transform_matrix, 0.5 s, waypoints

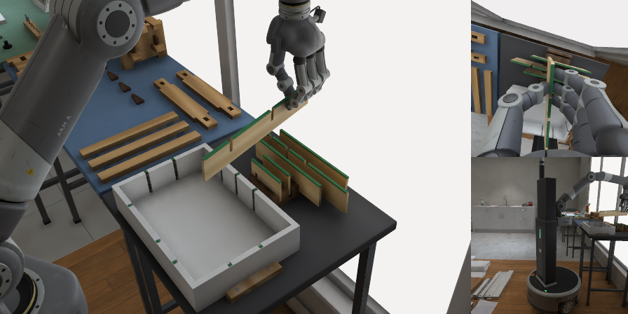R 682 -275 221, 2 0 -100, -33 -94 -1, 0, tips 0 -10 175, 30 12 177, 0 12 178, -30 12 178. Base. Camera -211 -562 800, 70 34 -62, 39 -92 -6
matrix: 0.943 -0.332 0.020 0.682 -0.332 -0.943 0.003 -0.275 0.018 -0.010 -1.000 0.221; gripper: 0.000; thumb: 0.000 -0.010 0.175; index: 0.030 0.012 0.177; middle: 0.000 0.012 0.178; ring: -0.030 0.012 0.178
base: 0.000 0.000 0.000

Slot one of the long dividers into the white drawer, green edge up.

matrix: 0.503 -0.864 -0.014 0.566 -0.864 -0.503 0.037 -0.291 -0.039 -0.006 -0.999 0.216; thumb: 0.000 0.018 0.159; index: 0.030 -0.003 0.171; middle: 0.000 -0.003 0.171; ring: -0.030 -0.005 0.170
